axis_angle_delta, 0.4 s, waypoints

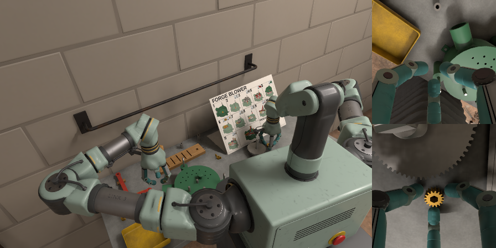R 526 -311 15, 0 0 -100, 87 -50 0, 33, tips 0 -25 146, 21 12 146, -21 12 146. L 363 292 199, 0 0 -100, 98 -21 0, 19, tips 0 17 146, 15 -9 147, -15 -9 146. Base. Camera -255 320 876, 78 -20 -59, -32 -94 -10

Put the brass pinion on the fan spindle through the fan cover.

right position: 0.0 0.0 0.0; rotation: 0.76 -0.37 -0.53 0.1; gripper: 2.4; thumb: 0.0 0.6 0.0; index: -0.5 -0.3 0.0; middle: 0.4 -0.3 0.0
left position: 0.0 0.0 0.0; rotation: -0.82 0.27 -0.50 0.1; gripper: 1.9; thumb: 0.0 0.0 0.0; index: -0.1 0.0 -0.1; middle: 0.0 0.0 0.0
base: 0.0 0.0 0.0
